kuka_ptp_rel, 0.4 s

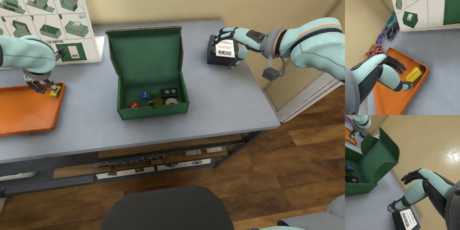R joints 39 84 -23 126 77 -38 35, 515 -220 1010, 37 27 -89, 72 52 46, 70, tips 12 -2 105, 18 81 106, 3 80 106. L joints 111 60 -127 89 101 -82 153, 574 374 859, 1 0 -100, -26 -97 0, 33, tips 12 -17 104, 18 -62 106, 3 -62 105. Torso joints 200. Base. Head -8 50. Camera 160 -11 1304, 49 -9 -86, -14 -99 2

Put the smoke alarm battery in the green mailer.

R: GRIP(69.8)
L: PTP_REL {A1 -1.71, A2 -1.01, A3 0.17, A4 -1.23, A5 -1.00, A6 1.13, A7 0.17}
L: GRIP(33.0)
